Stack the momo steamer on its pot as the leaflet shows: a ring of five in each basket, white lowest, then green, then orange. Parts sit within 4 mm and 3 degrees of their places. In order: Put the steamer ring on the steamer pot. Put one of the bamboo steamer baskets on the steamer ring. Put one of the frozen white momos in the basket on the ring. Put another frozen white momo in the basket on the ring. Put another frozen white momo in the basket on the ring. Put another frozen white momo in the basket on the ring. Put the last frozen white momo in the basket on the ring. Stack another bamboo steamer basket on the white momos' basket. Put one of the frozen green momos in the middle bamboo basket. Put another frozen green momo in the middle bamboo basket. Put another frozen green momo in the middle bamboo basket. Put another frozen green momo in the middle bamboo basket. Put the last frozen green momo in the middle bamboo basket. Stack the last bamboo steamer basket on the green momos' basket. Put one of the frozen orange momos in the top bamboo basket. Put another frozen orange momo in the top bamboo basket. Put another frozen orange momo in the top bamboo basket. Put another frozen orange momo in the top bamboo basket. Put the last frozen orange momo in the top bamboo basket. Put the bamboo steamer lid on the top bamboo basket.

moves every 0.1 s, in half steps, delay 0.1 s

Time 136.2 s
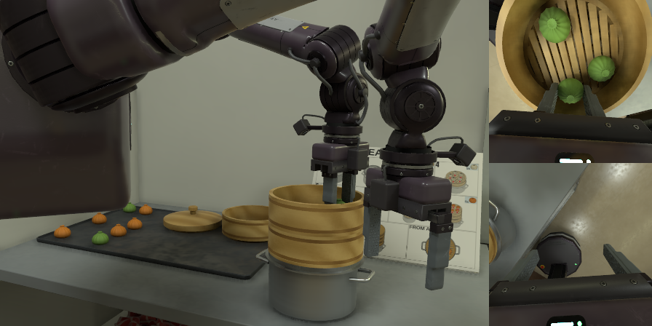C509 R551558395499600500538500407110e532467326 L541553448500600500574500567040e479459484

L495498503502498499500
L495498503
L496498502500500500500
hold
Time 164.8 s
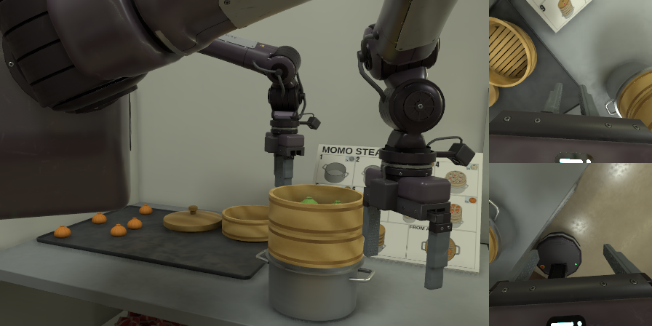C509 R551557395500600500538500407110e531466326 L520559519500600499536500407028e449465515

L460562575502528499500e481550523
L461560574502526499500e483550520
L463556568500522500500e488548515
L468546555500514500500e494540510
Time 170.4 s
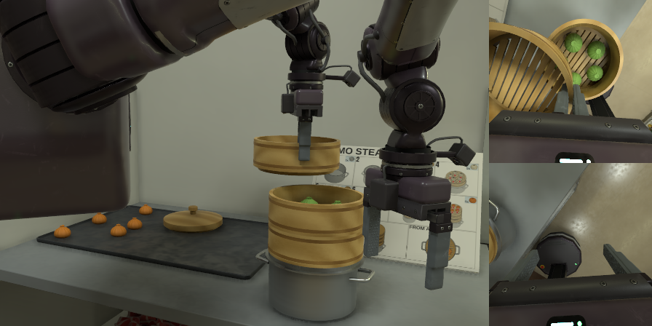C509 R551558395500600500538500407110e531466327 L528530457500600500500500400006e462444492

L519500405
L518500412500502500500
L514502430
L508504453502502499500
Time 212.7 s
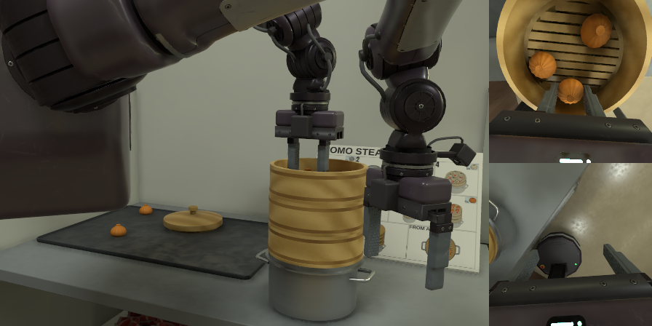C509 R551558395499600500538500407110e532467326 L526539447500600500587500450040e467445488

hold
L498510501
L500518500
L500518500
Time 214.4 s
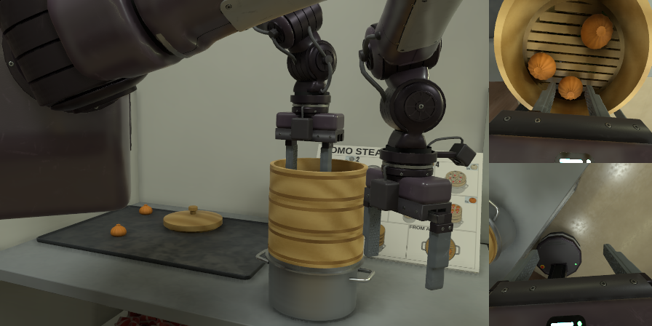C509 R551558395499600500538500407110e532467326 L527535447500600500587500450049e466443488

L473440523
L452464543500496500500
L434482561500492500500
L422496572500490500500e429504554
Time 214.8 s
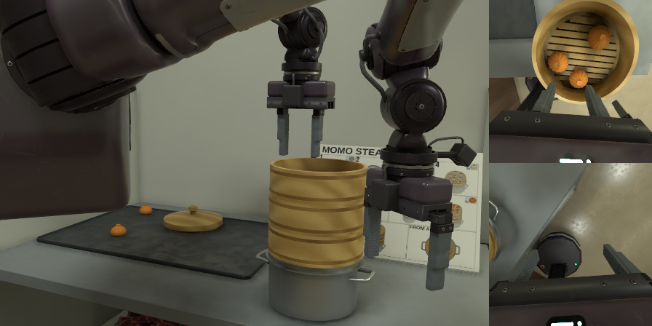C509 R551558394499600500538501407110e532467326 L518525455501600500589500454049e454440495

L419510573501486502500e425512556
L419520571501484502500e427524555
L425534568500484500500e431534554
L429548563500484500500e435542549
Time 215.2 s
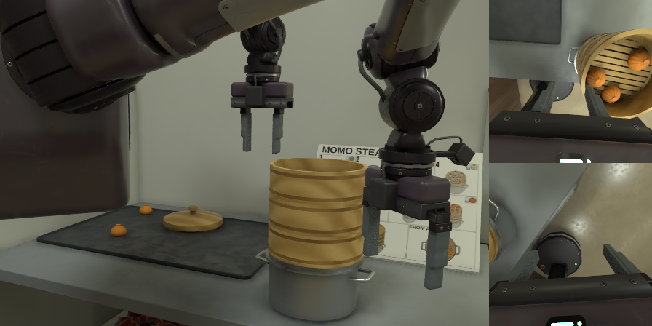C509 R551557395500600500538500407110e532468326 L502529469501600500593500463049e437445509

L434560559501484502500
L438568554501484502500
L442574550500484500500
L443578547500484500500
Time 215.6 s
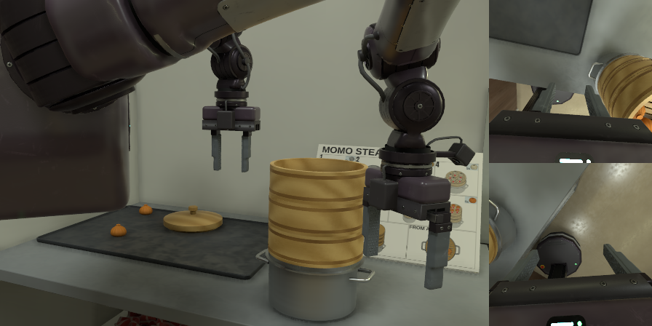C509 R551558395499600500538500407110e532468326 L489543483500600500597500475049e423458518

L443578547501484502500
L445578546503484501500
L446578548502486499500e437590517
L446578548500486500500e435598509
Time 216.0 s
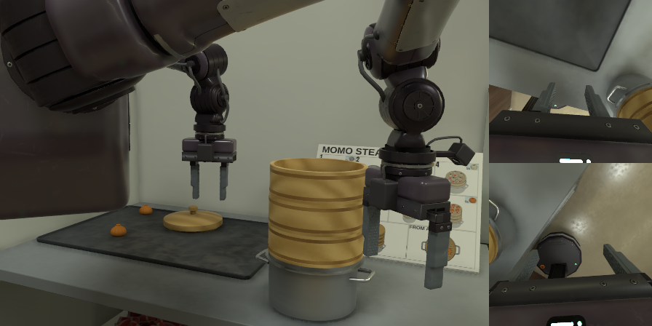C509 R551557395500600500538500407110e532468326 L477561493500600500599500486049e410476523

L442576550500484500500e432582495
L442572553502484499500
L438562554502484499500e428550478
Re501498506 L432550560503484501500e429528471
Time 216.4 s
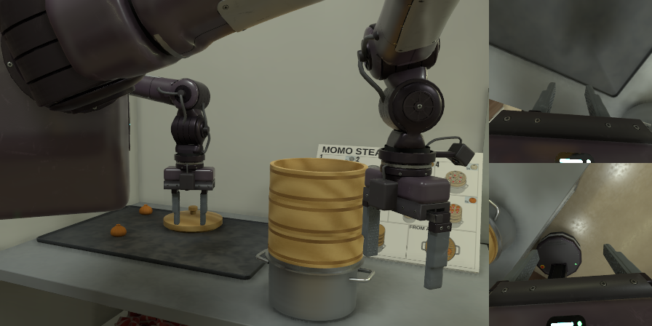C509 R551557395500600500538500407110e532467326 L464578505500600499600500498049e392492520

L426538565502484499500e431512466
L421528570502482499500e434498464
L421514570502482499500e444486466
L421504570500484500500e452484468
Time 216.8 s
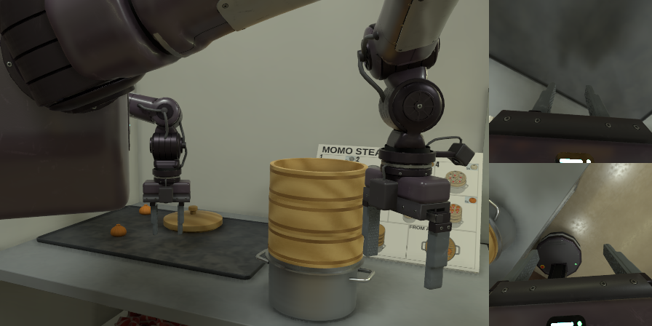C509 R551557395500600500538500407110e532467326 L448586520500600500599500512049e377492511

L420500572500484500500e460484471
L422498572501484502500
L421498570501486502500
L421498570502486499500
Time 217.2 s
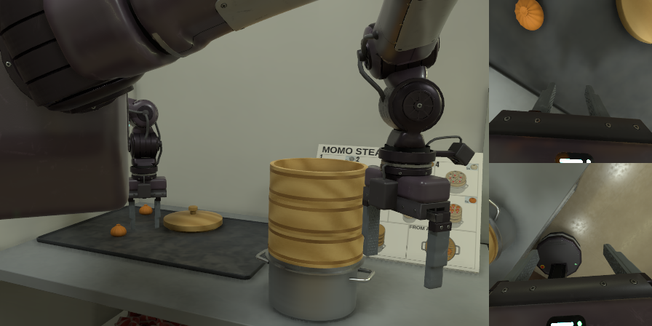C509 R551557395500600500538500407110e532467326 L430586537500600499597500523049e369490505

L423498569502488499500
L426500563500492500500e494500496
L441502551500494500500e499504503
L459504534e505502502
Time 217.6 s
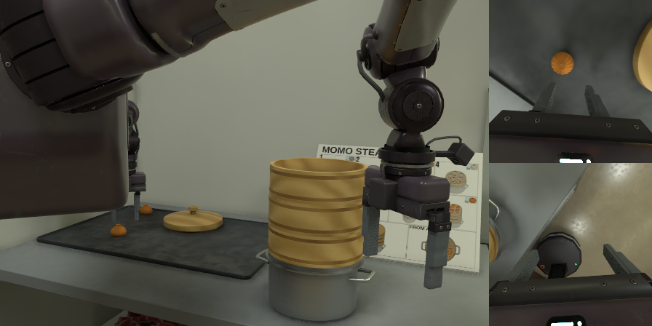C509 R551558395500600500538500407110e532467326 L414587552500600499595500531049e367489503

L480504515
L495500503
hold
hold
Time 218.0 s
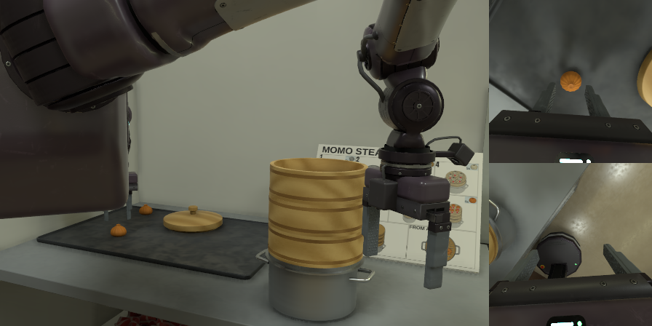C509 R551558395500600500538500407110e532467326 L410587556500600499595500532049e367489503

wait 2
L500498496
hold
L500498496
hold
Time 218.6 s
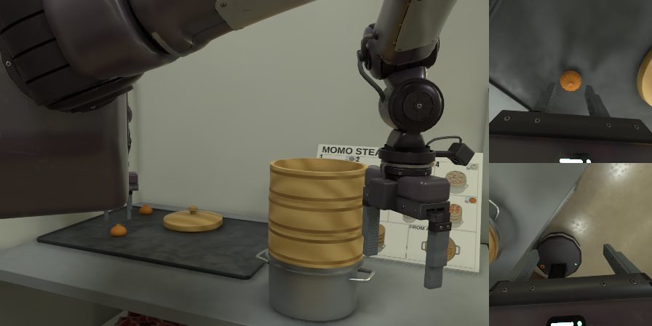C509 R551557395500600500538500407110e532467326 L410587555500600500595500532049e367489503

hold
L498514496
L498530496
L499538498
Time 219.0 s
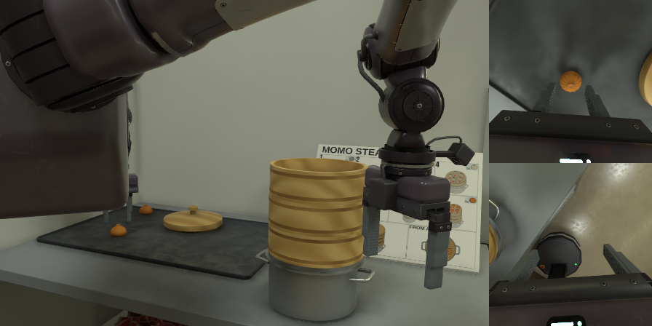C509 R551557395500600500538500407110e532467326 L410591555500600499595500532049e368489504

L499536498
L498528496
L498518496
L499508498
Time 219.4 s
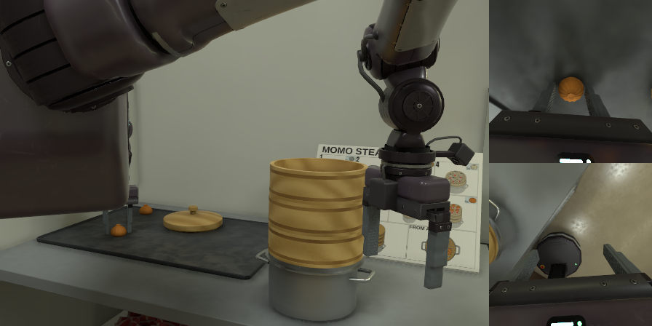C509 R551558395500600500538500407110e532467326 L410598555500600499595500532049e370489506

hold
hold
L499498498501500502460
L499498498501500502460
L500498496502500499460
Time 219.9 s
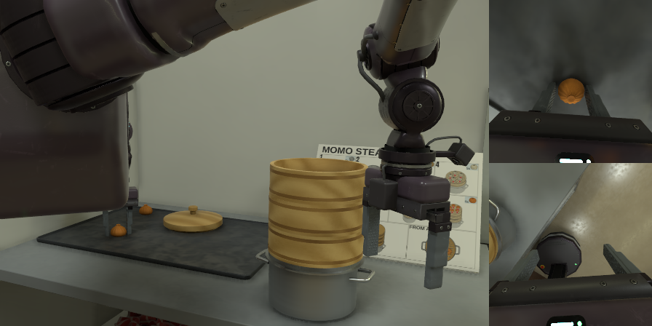C509 R551557395500600500538500407110e532467326 L410598555499600500595501532049e371490506

hold
L499498498500500500460
L499498498500500500490
L499494498500500500490
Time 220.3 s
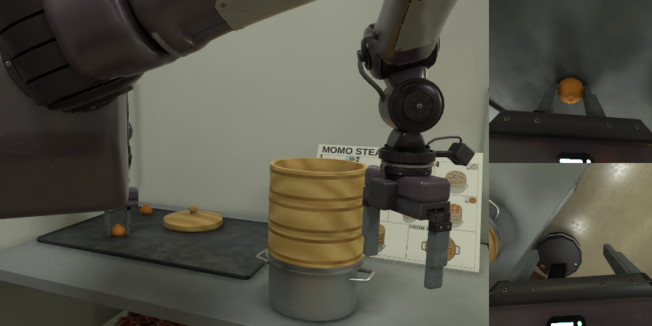C509 R551557395500600500538500407110e532467326 L410598555500600500595500532041e370489506

L499476498500500500490
L500456496e487502489
L511444486
L527446475
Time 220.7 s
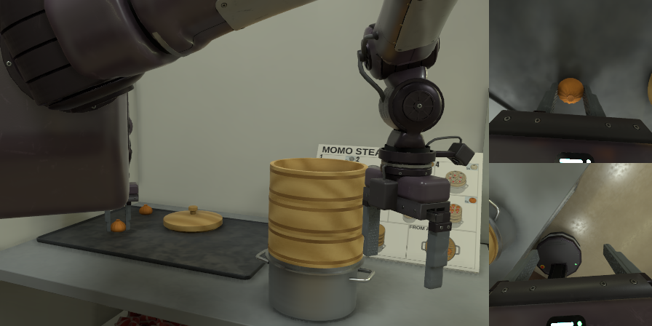C509 R551557395500600500538500407110e532467326 L411592555500600500595500532041e367489503

L551464456
L572482438500498500500
L582492431500494500500e518510518
L582496431500494500500e525512523
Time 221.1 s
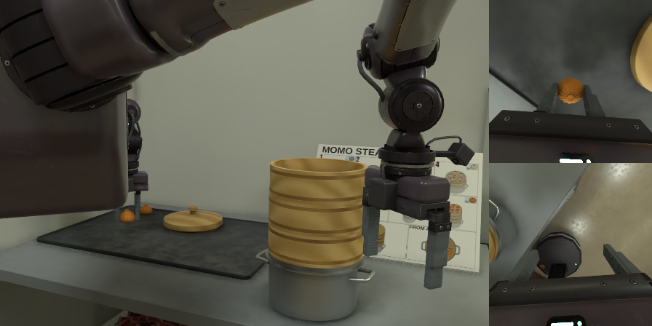C509 R551558395500600500538500407110e532467327 L426585542500600501594500534041e368490504

L582498431499494498500e536508531
L582498431497492499500e543502536
L583496430500492500500e555502541
L583494430500492500500e562502542
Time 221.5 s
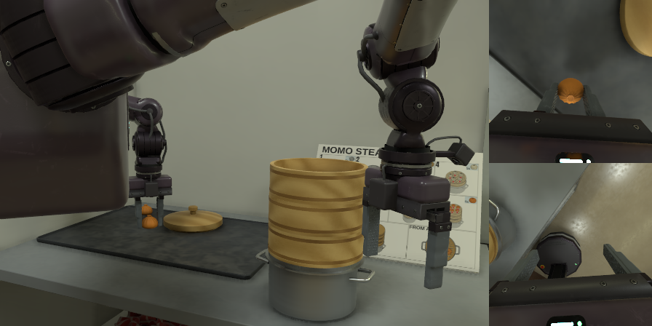C509 R551557395500600500538500407110e532467327 L442585529500600500592500538041e377491512

L582488433499492498500
L582478437499492498500
L582464445500492500500
L579454453500494500500
